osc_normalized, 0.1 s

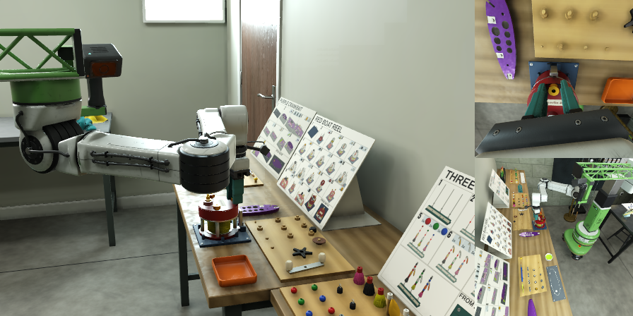R 784 54 110, 0 0 -100, 9 -100 0, 29. Base. Camera 372 -1070 564, 34 90 -27, 94 -35 -1

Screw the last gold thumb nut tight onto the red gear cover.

[0.000, 0.000, 0.000, 0.000, 0.000, -0.008, 1.00, 0.000, 0.000, 0.000]
